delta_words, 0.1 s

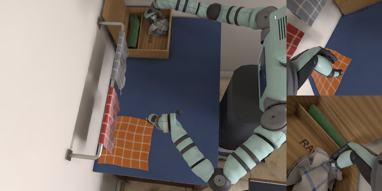R -69 1305 1011, 16 99 0, -98 16 12, 0, tips 12 31 105, 17 42 105, 3 42 105. L -50 1243 367, 8 100 -5, 84 -9 -53, 31, tips 13 -17 105, 18 -61 105, 3 -61 105. Base. Camera 1364, -8 92 38, 100 9 0

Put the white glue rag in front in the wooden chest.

R left 8 down 8 tipleft 1t502517494i500488495m501495497 L right 0 tipaway 0t500500500i500499501m500500500
